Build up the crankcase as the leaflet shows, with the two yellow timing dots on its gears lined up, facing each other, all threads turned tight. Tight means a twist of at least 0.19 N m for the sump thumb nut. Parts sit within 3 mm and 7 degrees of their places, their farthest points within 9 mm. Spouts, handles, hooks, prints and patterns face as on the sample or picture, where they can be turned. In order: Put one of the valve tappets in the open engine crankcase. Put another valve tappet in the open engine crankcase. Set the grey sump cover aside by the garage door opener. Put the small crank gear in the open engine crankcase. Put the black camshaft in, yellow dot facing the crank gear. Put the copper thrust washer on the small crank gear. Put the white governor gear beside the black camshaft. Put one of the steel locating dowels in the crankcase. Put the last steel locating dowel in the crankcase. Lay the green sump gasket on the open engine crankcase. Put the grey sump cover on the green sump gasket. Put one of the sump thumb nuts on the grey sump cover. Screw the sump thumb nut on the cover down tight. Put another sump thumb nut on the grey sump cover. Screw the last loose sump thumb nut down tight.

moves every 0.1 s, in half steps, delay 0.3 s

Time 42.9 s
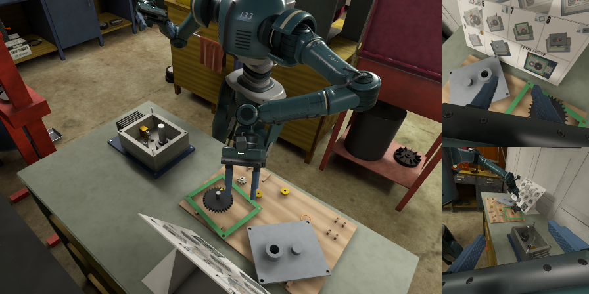C544 R443615527540525412422459453110e450659614 L516663366494573432408523532059e592606415

L565532433504466515500
L553544444502466514500e495500495
L534566466500468514500
L516578484498472514500
L506570497499482510500
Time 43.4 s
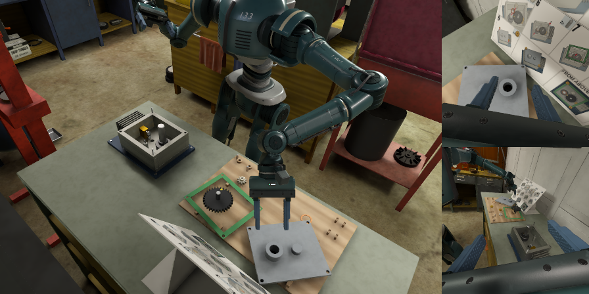C544 R443615527540525412422459453110e450659614 L534671348505577436400509504059e596607417

L502544500499492506500
L500520502
hold
hold
hold
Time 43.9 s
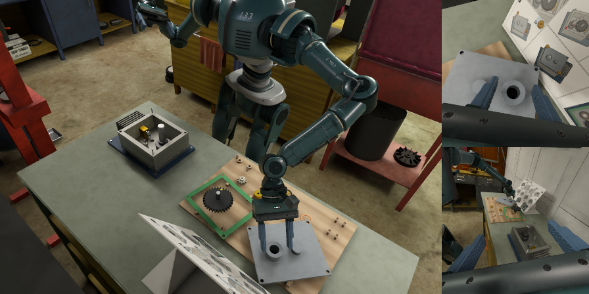C544 R443615527540525412422459453110e450659614 L536685346508577436401501489059e591610415

L500508500
L498520500
L498528500
L500528502
L500526502498500500500
L500520500
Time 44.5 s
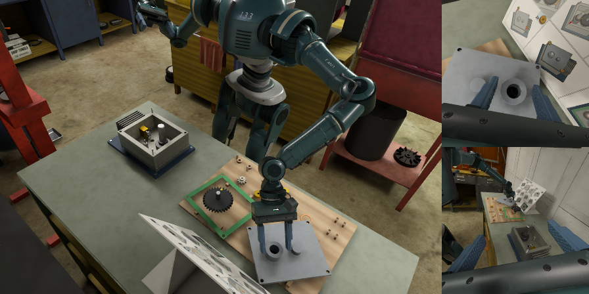C544 R443615527540525412422459453110e450659614 L535689346508577437401501490059e590611415

L500512500
hold
hold
L500500500500500500479
hold
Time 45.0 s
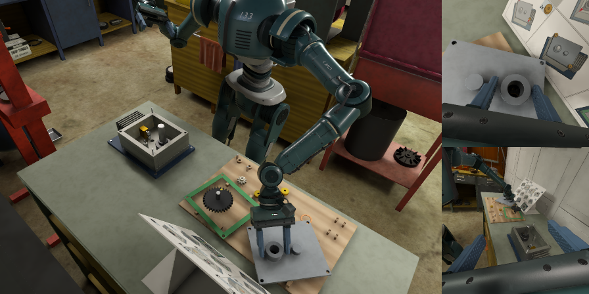C544 R443615527540525412422459453110e450659614 L535693346508576436401501489059e588612414

hold
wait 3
L500484500
L496468501502502500500
L482442512506512497500
L466426530511522495500
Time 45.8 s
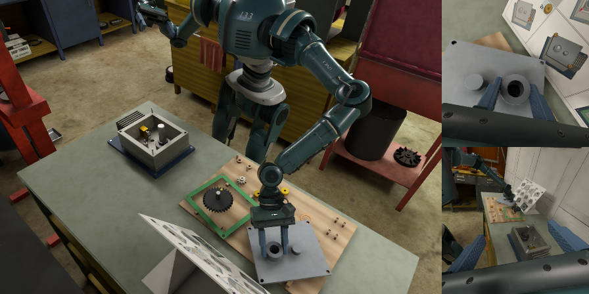C544 R443615527540525412422459453110e450659614 L535693346508576436401501489047e589612414

L444424548513528496500
L428434560513530494500
L422442565513532494500e489480493
L419446567513532496500
L418446564510530497500
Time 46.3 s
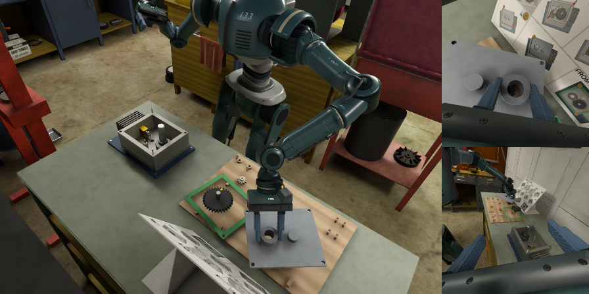C544 R443615527540525412422459453110e450659614 L527677353500581442400504506047e592608415

L416448564510530497500
L412450560508532499500
L408450557508532499500
L405454553506532499500e441482485
L403456551506532501500e437480486
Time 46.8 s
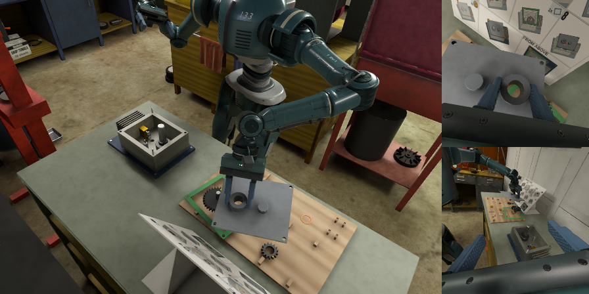C544 R443615527540525412422459453110e450659614 L506663371488587452406505534047e585604413

Re498502500 L400458546506532503500e433480490
L398462542504532502500e426480493
L397462538502532502500e426488495
Re502498500 L395462535501532504500e424488499
L395474534501534504500e425494503
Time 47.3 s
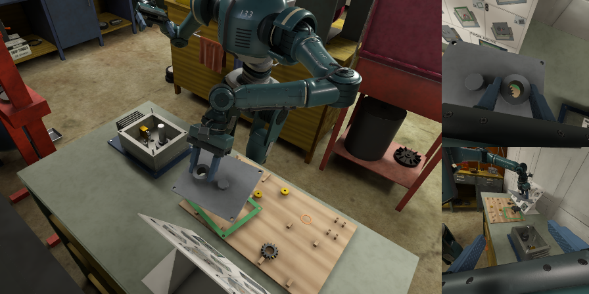C544 R443615527540525412422459453110e450659614 L480652384475589463420502560047e568599410

L397486532501536506500e423498507
L406502531499538508500
L418520526497536508500
L437544521497536510500
L452566516497536510500
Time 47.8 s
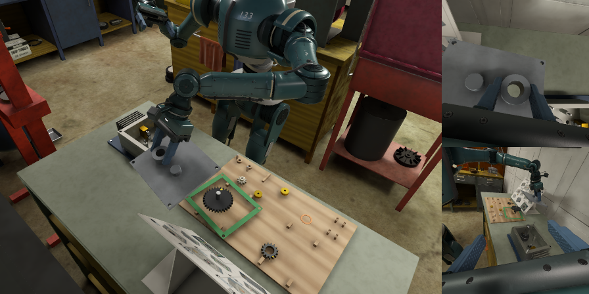C544 R443615527540525412422459453110e450659614 L452646394461589476443498582047e549599411

L469586510495534511500
L481598508493532511500
L494608503493530511500
L500610502493530511500
L502608500492528513500
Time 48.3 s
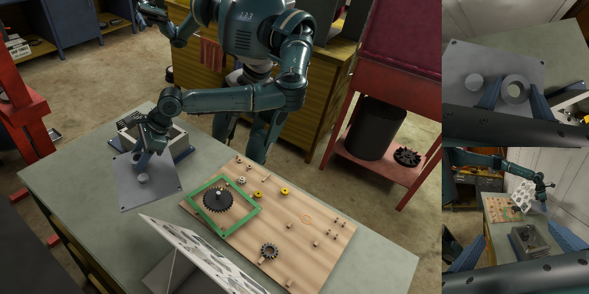C544 R443615527540525412422459453110e450659614 L438663399447584489474496597047e543610412

L502600500493524511500
L504574500493516507500
L502546500495510505500
L502520498
hold
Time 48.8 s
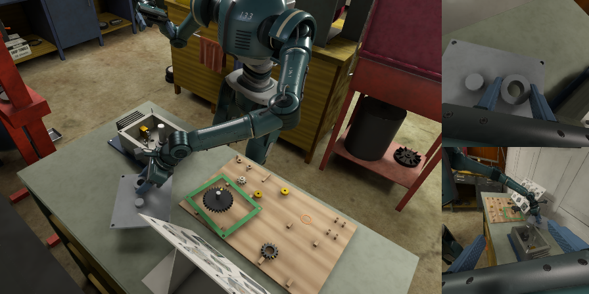C544 R443615527540525412422459453110e450659614 L437690400437578501500499600047e543626415

hold
hold
hold
L500504500
L500510500498500500500
L500514500
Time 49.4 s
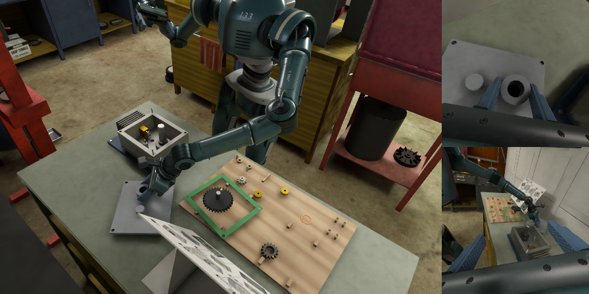C544 R443615527540525412422459453110e450659614 L437694400436577502503500600047e543628415

L500512498
L502510500
L502506500
L502504500
hold
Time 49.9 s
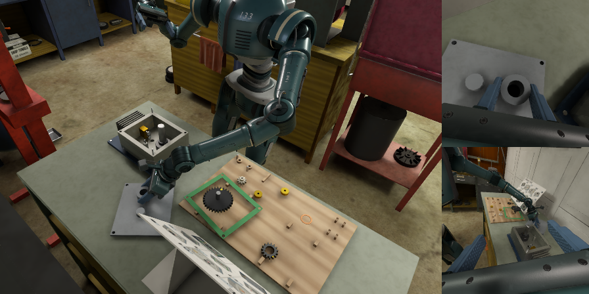C544 R443615527540525412422459453110e450659614 L437698400436577501503501600047e542630416

hold
L500502500500500500511
hold
hold
hold
hold
